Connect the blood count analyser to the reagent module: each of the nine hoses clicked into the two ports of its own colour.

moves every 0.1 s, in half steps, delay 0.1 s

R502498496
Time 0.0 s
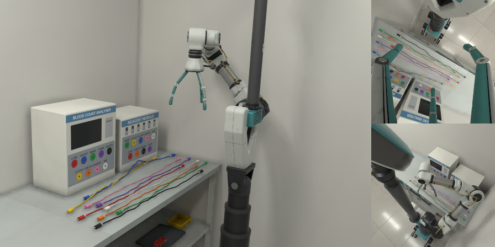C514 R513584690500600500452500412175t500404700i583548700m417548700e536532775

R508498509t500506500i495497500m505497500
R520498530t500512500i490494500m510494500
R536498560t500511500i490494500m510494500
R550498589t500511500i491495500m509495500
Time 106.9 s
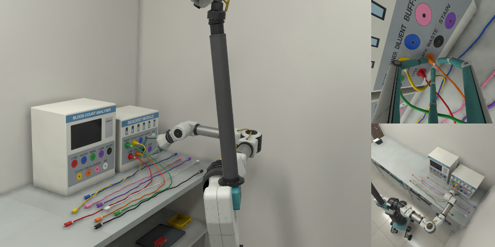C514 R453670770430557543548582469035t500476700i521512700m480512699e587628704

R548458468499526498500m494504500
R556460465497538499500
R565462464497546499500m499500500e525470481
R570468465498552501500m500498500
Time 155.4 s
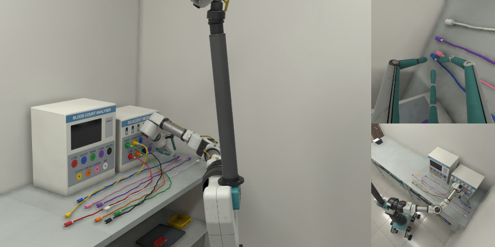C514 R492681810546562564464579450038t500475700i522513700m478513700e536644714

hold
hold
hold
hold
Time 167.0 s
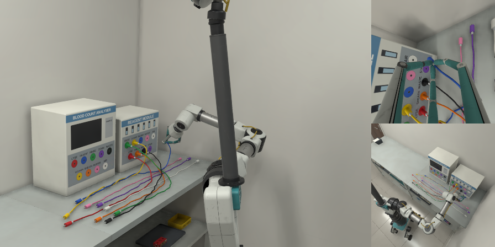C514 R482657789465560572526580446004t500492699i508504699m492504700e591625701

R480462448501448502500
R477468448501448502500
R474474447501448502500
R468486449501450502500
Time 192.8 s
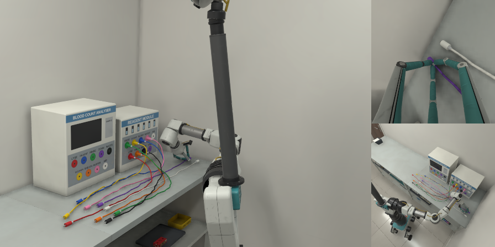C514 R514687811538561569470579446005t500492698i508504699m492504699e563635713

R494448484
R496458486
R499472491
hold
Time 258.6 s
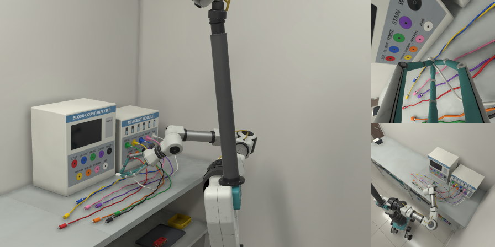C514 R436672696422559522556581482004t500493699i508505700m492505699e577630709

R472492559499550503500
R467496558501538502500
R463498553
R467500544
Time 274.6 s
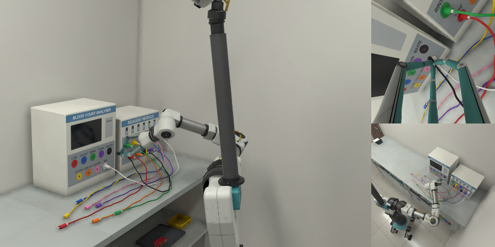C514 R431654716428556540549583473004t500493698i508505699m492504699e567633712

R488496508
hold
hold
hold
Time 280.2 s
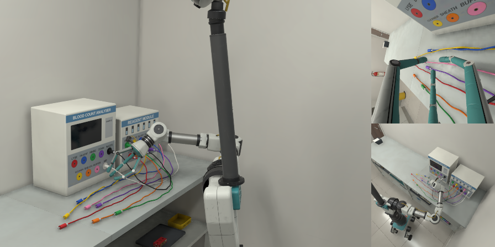C514 R427667673436560453548580536038t500474700i522513700m478513699e564637713

R487540434501448497500
R487542437499448498500
R486546440499450498500
R485546445500462500500
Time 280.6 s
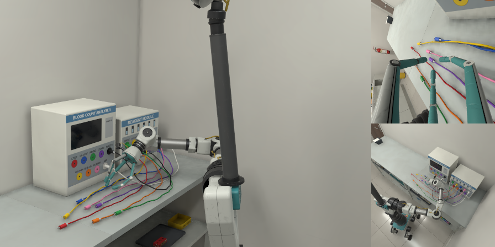C514 R426675660455561435535579550038t500474700i522513700m478513699e548642715

R487544451500476500500
R491534465
R494524477
hold
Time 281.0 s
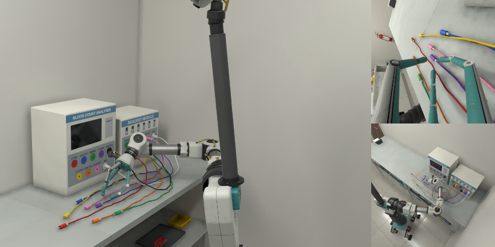C514 R425681654462561431530579553038t500474700i522513700m478513699e541645715

hold
hold
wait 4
R494510480t500506500i495497500m505497500
R486522464503500501500i491495500m509495500
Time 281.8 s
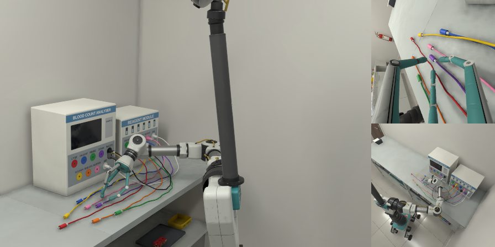C514 R424683653462561431530579553038t500474700i522513700m478513699e541646714

R483528461t500506500i495497500m504498500
R488526472t500506500i496497500m504498500
R494520484t500505499i495497499m504497499e490498499
R499516491t500502500i498499500m501499500e497500499
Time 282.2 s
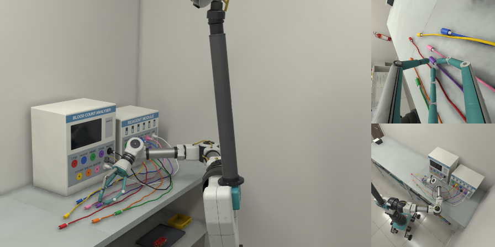C514 R422687648462562431530579554019t500484700i514508700m486508699e537647714

R497508492m500500501e497502499
R499504491e494504499
R499502491
R498500489i501501500m500501500
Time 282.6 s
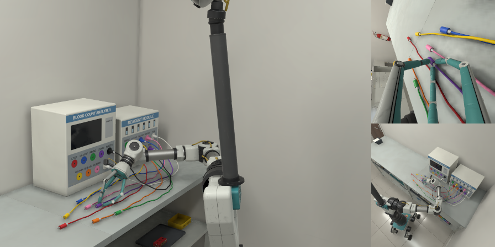C514 R421689648462562431530579554016t500485700i512506699m487506700e537647714

R500500493
R502500496m499502500
Ri501502501
Rm499503501
Ri501503501
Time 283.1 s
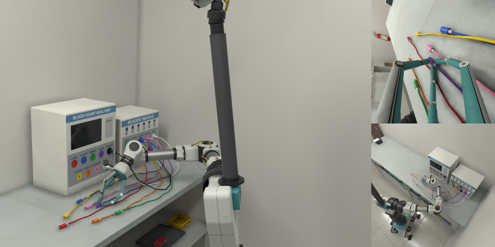C514 R421689647462562431530579554015t500485700i513506699m488506699e537647714

Rm498504501
Ri501504501
R502500499
Rt500506500i496499501m504499501
R502504499i496499500
Rt500506500i495498500m505498500
Rt500503499i497499499m503499499
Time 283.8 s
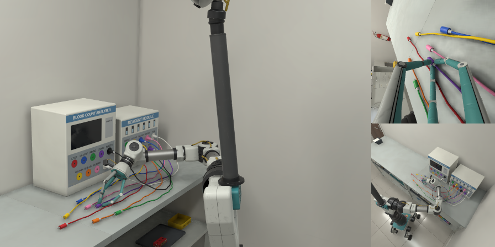C514 R421689647462562431530579554010t500489700i510505700m490504700e537647714

Rt500507497i492497497m508497497
Rt500508496i490496496m510496496
Ri491496497m509496497
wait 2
R502498496
R502496496
R502492496
R502482499
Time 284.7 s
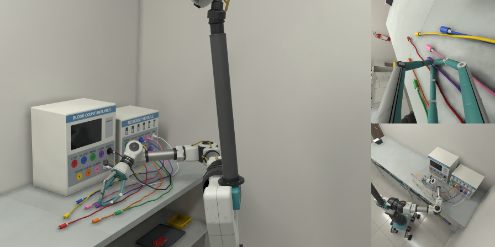C514 R421689647462562431530579554006t500490699i509504699m492504699e537647714

R504466502
R506452506
R508448509t500506498i490495496m510495496
R507458507t500508498i489494495m511494495
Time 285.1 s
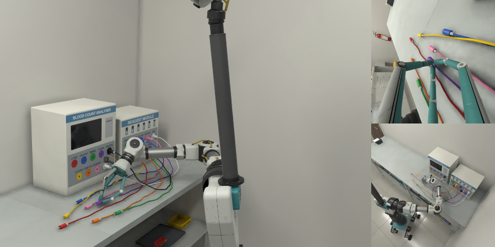C514 R422683648462562431530579554005t500492698i508504699m492504699e537646714

R505474504i488493495m512494495
R503486501t500509497i487493494m513493494
Ri486493494
hold
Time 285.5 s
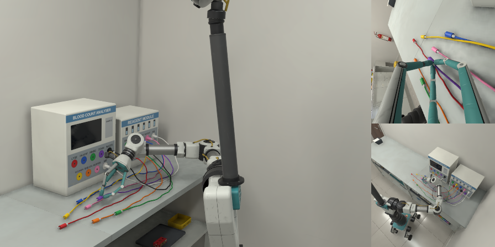C514 R422680649462562431530579554004t500493698i508504699m492504699e537646714

hold
R508492502500508500500
R517484508500516500500
R528474517498528501500
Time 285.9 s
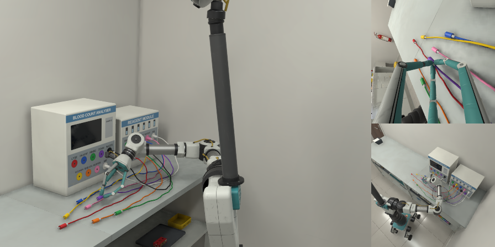C514 R422680649461562432531579554004t500493698i508504699m492504699e538645714

R532468527499538503500
R532466534499546503500
R528466539499548503500
R525466541498550501500
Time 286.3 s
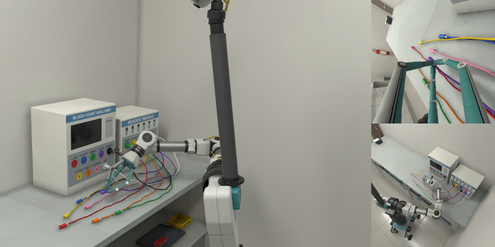C514 R426676655447561442540579546004t500493698i508504699m492504699e550641715

R522466543498548501500
R520466544498548501500
R517468544499548503500e562486488
R516468545499550503500e553484486
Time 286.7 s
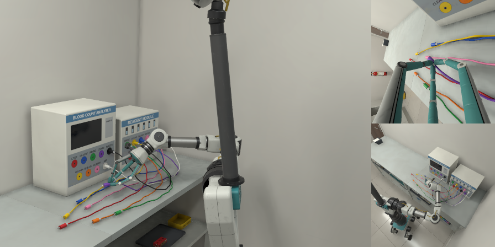C514 R428670663432560458551580533004t500493698i508504699m492504699e563637713

R513470544500550500500e544488490
R511470545500550500500
R510470544500548500500
R508470545499548503500
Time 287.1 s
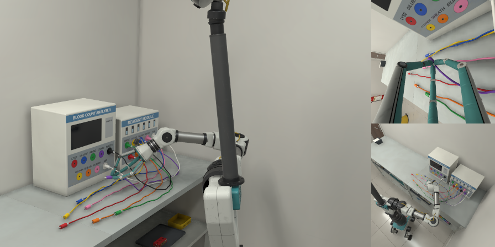C514 R430666673422560481558580515004t500493698i508504699m492504699e571634711

R507470546499550503500
R505470547499550503500
R504470545498550501500
R500472546498550501500
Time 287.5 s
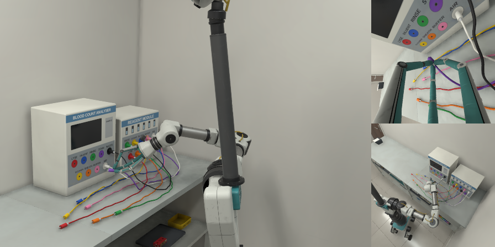C514 R430661683419558502558581499004t500493698i508505699m492504699e572633711

R498472547498550501500
R495474547501550502500
R491474547501550502500
R485474549501550502500
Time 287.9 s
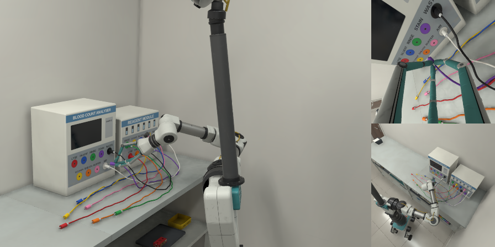C514 R430658692422558524555581483004t500493698i508505699m492504699e564634713

R476476550499546503500
R468482550499534503500
R463488546
R467492534
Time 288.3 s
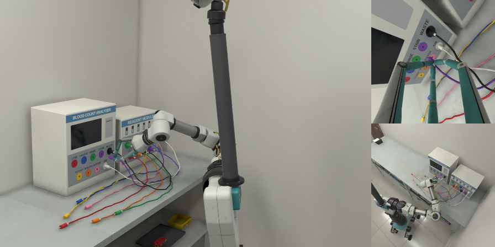C514 R426655702428557539550582471004t500493698i508505699m492504699e553637714

R477496520
R488496508
hold
hold
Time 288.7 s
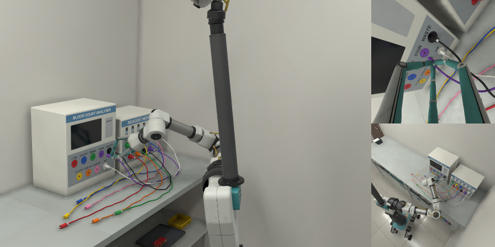C514 R422655705428557540549582471004t500493698i508505699m492504699e551638715

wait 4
R488496503501500497500
R478496510502498496500
R470496513
R472498512
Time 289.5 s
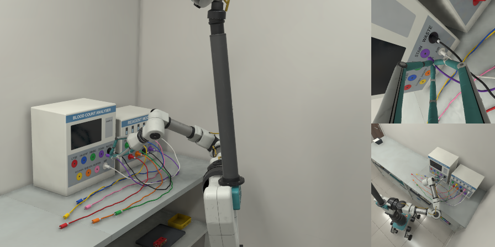C514 R420654706429558540551581472004t500493698i508505699m492504699e547639715

R481496508
R486496504
R491496504
R492496503
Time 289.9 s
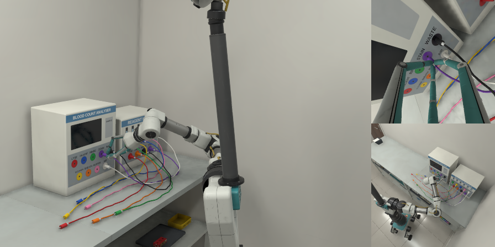C514 R417654708429558540551581472004t500493698i508505699m492504699e545640715

R489494505
R484494508
R478492510
R474492515
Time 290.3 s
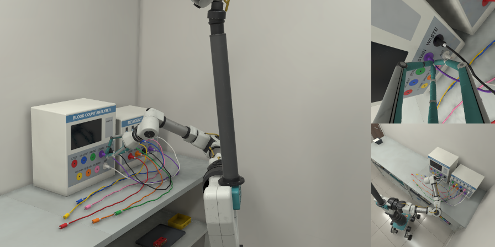C514 R415654709429558540551581472004t500494698i508506699m492505699e544640715

R474494515
R474494515
R477498513
R484496508
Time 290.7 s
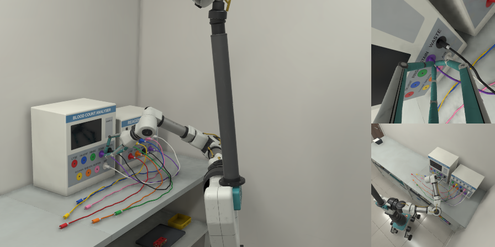C514 R413653710430559539552581472005t500498696i508510699m492509699e541641715

R494502502
R502504496
R509506492
R511504491
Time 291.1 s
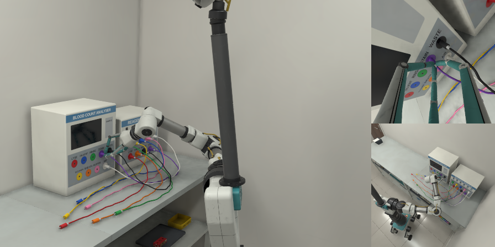C514 R414654710429559540552581472004t500497697i508508699m492507699e542640715

R509502492
hold
hold
hold
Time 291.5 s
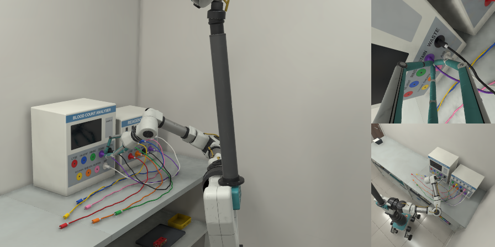C514 R414654710429558540551582472003t500494698i508504699m492504699e543640715

Rt500503499i492496497m508497497
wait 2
R501498497t500501500i494498498m505499498
R501496497t500492501i502503499m497504500
R507488493t500483502i511508500m488509501
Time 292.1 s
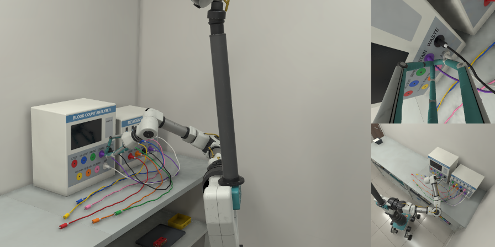C514 R415654709429558540551582472001t500495697i508503699m493502698e543640715

R516480484t500482502i514510501m486510501
R524472474500492500500t500489501
R530472466500480500500
R526478456499468498500
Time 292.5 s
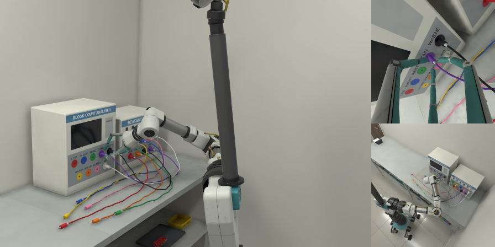C514 R417652707428558538552581473036t500475699i521512699m479512699e546639715

R522484447499458498500
R516494441499454498500
R511500437502450499500
R507508438502450499500
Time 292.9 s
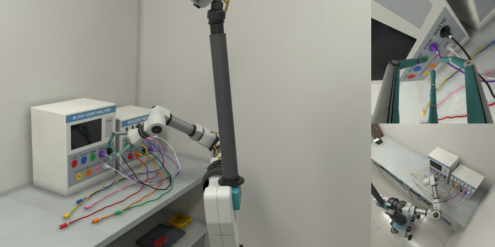C514 R420650698422559522557581485037t500475699i522513699m478512699e554637714

R502512438500450500500
R498514439499450498500
R495518438499450498500
R494520441499450498500
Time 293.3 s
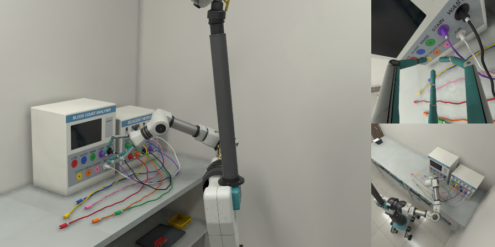C514 R420653687420560500560580502037t500475699i522513699m478512699e558636714

R493522442500450500500
R493526442500450500500
R491526443500450500500
R489530445500450500500
